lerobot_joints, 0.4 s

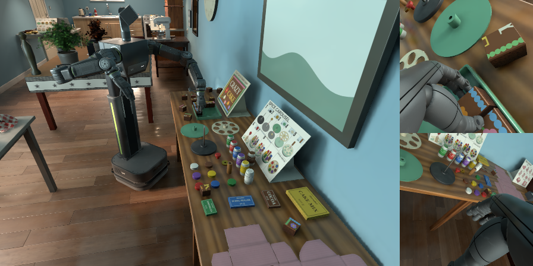R joints 126 104 -114 134 -108 72 -148, 392 -379 288, 0 0 -100, 100 0 0, 81, tips 13 -10 103, 18 89 104, 3 90 105, -11 90 102, -24 88 86. L joints 77 25 -104 64 93 -44 -14, 593 112 47, -15 19 -97, -60 76 24, 31, tips 13 -17 104, 20 -60 105, 5 -60 105, -9 -36 47, -18 -35 43. Torso joints 774. Base. Camera 1364 -1234 806, -42 74 -53, 87 50 2
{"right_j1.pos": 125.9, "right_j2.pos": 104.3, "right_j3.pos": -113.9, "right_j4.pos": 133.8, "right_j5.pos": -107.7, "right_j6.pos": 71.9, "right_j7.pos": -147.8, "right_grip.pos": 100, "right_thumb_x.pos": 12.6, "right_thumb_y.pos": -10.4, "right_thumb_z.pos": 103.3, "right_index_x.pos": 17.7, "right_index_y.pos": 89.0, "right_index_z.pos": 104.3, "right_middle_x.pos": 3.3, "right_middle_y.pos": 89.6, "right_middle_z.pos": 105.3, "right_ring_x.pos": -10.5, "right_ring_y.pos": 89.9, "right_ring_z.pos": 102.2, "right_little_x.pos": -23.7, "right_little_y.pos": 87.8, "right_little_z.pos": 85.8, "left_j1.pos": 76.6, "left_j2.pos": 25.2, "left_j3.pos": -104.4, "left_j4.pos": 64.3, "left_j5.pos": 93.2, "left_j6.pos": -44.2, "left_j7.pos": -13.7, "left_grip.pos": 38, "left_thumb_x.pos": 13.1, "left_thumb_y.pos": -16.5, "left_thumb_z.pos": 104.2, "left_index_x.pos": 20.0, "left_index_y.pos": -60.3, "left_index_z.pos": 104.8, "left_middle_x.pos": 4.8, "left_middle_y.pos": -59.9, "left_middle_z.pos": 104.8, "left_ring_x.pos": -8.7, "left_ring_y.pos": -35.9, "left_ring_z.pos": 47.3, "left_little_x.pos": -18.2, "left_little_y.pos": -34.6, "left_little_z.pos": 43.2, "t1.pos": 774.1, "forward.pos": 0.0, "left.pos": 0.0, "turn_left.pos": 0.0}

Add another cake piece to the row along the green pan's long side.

{"right_j1.pos": 126.0, "right_j2.pos": 104.4, "right_j3.pos": -113.9, "right_j4.pos": 133.9, "right_j5.pos": -107.7, "right_j6.pos": 71.9, "right_j7.pos": -147.8, "right_grip.pos": 100, "right_thumb_x.pos": 12.5, "right_thumb_y.pos": -10.3, "right_thumb_z.pos": 103.3, "right_index_x.pos": 17.8, "right_index_y.pos": 89.0, "right_index_z.pos": 104.3, "right_middle_x.pos": 3.3, "right_middle_y.pos": 89.6, "right_middle_z.pos": 105.3, "right_ring_x.pos": -10.6, "right_ring_y.pos": 89.9, "right_ring_z.pos": 102.2, "right_little_x.pos": -23.7, "right_little_y.pos": 87.8, "right_little_z.pos": 85.8, "left_j1.pos": 77.3, "left_j2.pos": 25.5, "left_j3.pos": -104.4, "left_j4.pos": 65.3, "left_j5.pos": 93.0, "left_j6.pos": -44.7, "left_j7.pos": -13.0, "left_grip.pos": 42, "left_thumb_x.pos": 12.9, "left_thumb_y.pos": -14.5, "left_thumb_z.pos": 104.2, "left_index_x.pos": 20.0, "left_index_y.pos": -61.5, "left_index_z.pos": 104.9, "left_middle_x.pos": 4.8, "left_middle_y.pos": -61.1, "left_middle_z.pos": 105.0, "left_ring_x.pos": -8.8, "left_ring_y.pos": -36.2, "left_ring_z.pos": 46.9, "left_little_x.pos": -17.9, "left_little_y.pos": -34.6, "left_little_z.pos": 43.2, "t1.pos": 774.1, "forward.pos": -0.1, "left.pos": 0.1, "turn_left.pos": 0.0}
